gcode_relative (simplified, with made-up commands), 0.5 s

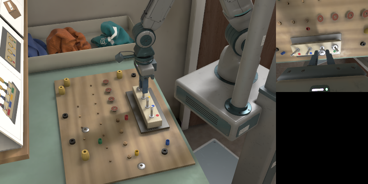R 223 326 104, -1 -1 -100, 93 -36 -1, 26. Base. Camera -543 916 867, 63 -46 -63, -59 -81 0

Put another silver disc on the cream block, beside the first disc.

G91 G1 X0.0 Y0.0 Z-33.1 A0.0 B0.0 C0.0 S19.7
